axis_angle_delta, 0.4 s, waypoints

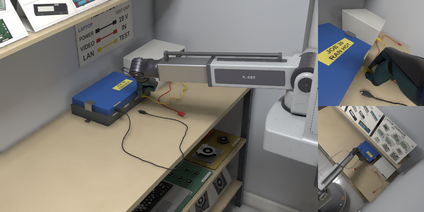R 762 19 71, 26 0 -97, 0 -100 0, 0, tips 16 35 121, 16 58 121, 7 33 70, -8 29 64, -17 31 56. Base. Camera -300 1497 1074, 47 -72 -51, -84 -54 -2

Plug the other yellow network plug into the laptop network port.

position: 0.5 -0.1 0.0; rotation: 0.07 -0.98 0.21 0.1; thumb: 0.7 3.5 -2.0; index: 0.8 -3.6 -1.9; middle: 0.0 0.0 0.0; ring: 0.0 0.0 -0.1; little: 0.1 0.0 0.1
